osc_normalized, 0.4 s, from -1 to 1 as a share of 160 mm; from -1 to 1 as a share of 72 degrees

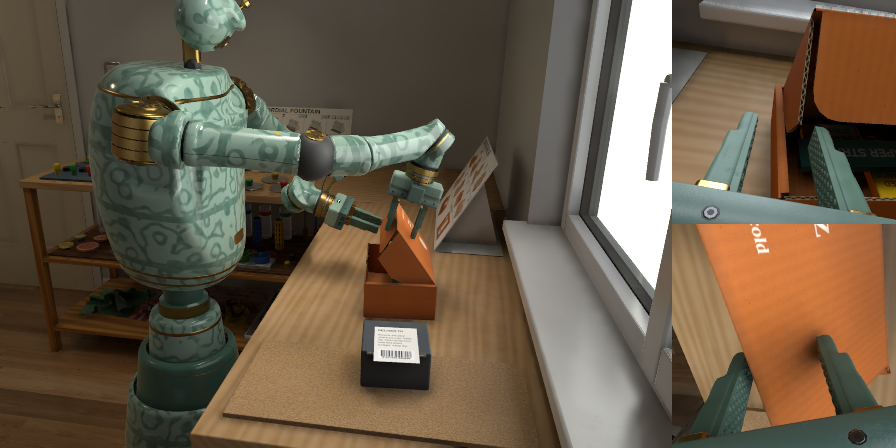R 529 9 180, -27 -3 -96, 96 7 -27, 49. L 454 167 132, 95 0 -31, -3 -100 -9, 40. Base. Camera 591 -1223 610, -16 93 -32, 99 17 1

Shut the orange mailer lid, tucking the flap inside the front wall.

[-0.115, -0.008, -0.118, 0.014, -0.177, 0.003, 0.13, 0.127, 0.225, 0.049, 0.155, 0.182, -0.216, 0.27, 0.000, 0.000, 0.000]
